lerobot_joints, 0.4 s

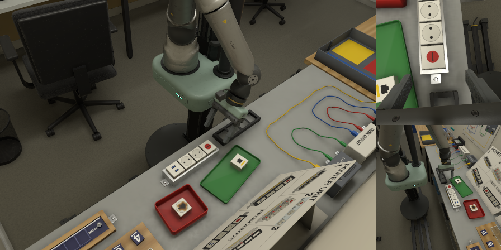R joints -42 30 49 133 -72 54 -34, 178 363 884, 48 1 -88, 1 -100 -1, 82. Torso joints 496. Camera 731 780 1690, -46 -47 -75, -76 65 6
{"j1.pos": -42.3, "j2.pos": 29.7, "j3.pos": 48.7, "j4.pos": 133.1, "j5.pos": -71.7, "j6.pos": 54.0, "j7.pos": -34.3, "grip.pos": 75, "t1.pos": 496.1}

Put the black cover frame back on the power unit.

{"j1.pos": -50.6, "j2.pos": 31.4, "j3.pos": 53.0, "j4.pos": 133.5, "j5.pos": -67.1, "j6.pos": 59.0, "j7.pos": -26.2, "grip.pos": 79, "t1.pos": 495.4}
